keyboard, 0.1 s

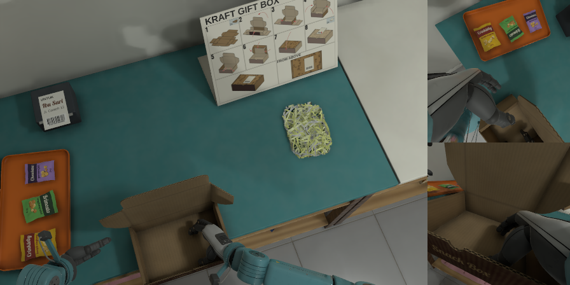R -44 1318 229, -50 86 -9, -29 -7 95, 67, tips 15 5 124, 21 88 126, 4 88 125. L -286 1190 209, 70 48 52, 53 -84 6, 68, tips 15 -5 125, 21 -88 126, 4 -88 125. Base. Camera 1338, 0 93 38, 100 0 0

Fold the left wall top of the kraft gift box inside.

R> x4 L> a2 r6 k3 q1 l5 x1
